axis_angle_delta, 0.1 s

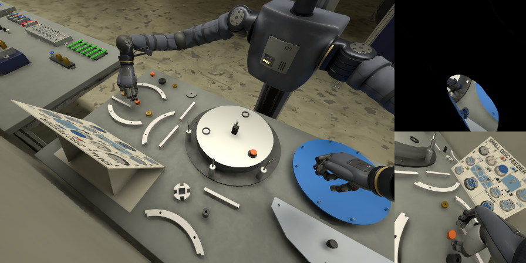R 554 -443 56, 0 0 -100, 73 68 0, 33, tips 15 23 124, 24 70 125, 6 71 125, -10 40 66, -22 39 59. L 449 357 178, 0 0 -100, 51 86 0, 33, tips 14 -23 124, 23 -71 125, 6 -71 125, -10 -40 66, -21 -39 60. Base. Camera 837 219 641, -45 -40 -80, -68 73 1

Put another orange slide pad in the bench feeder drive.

right position: 0.1 0.0 -1.4; gripper: 3.3; thumb: 0.0 0.0 0.0; index: 0.0 0.0 0.0; middle: 0.0 0.0 0.0; ring: 0.0 0.0 0.0; little: 0.0 0.0 0.0
left position: 0.0 0.0 0.0; gripper: 3.3; thumb: 0.0 0.0 0.0; index: 0.0 0.0 0.0; middle: 0.0 -0.1 0.0; ring: 0.0 0.0 0.0; little: 0.0 0.0 0.0
base: 0.0 0.0 0.0
